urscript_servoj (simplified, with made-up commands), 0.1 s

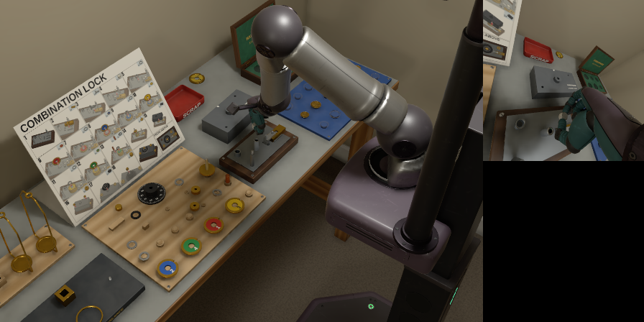R joints -25 53 -34 119 9 -14 40, 501 -92 77, 1 -3 -100, 77 -63 3, 4, tips 18 33 106, 18 59 108, 6 45 63, -10 43 56, -22 41 51. Torso joints 791. Base. Camera -231 985 1272, 41 -57 -71, -81 -59 0
servoj([-0.4450, 0.9252, -0.5930, 2.0803, 0.1571, -0.2411, 0.6899])
rq_move(245)
set_thumb([0.018, 0.033, 0.106])
set_index([0.018, 0.059, 0.108])
set_middle([0.006, 0.045, 0.063])
set_ring([-0.010, 0.043, 0.056])
set_little([-0.022, 0.041, 0.051])
set_torso([0.791])
set_base([0.000, 0.000, 0.0000])

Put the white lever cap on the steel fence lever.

servoj([-0.4263, 0.9558, -0.6305, 2.1118, 0.2274, -0.2387, 0.7297])
rq_move(255)
set_thumb([0.018, 0.037, 0.104])
set_index([0.019, 0.053, 0.105])
set_ring([-0.011, 0.042, 0.057])
set_little([-0.021, 0.041, 0.051])
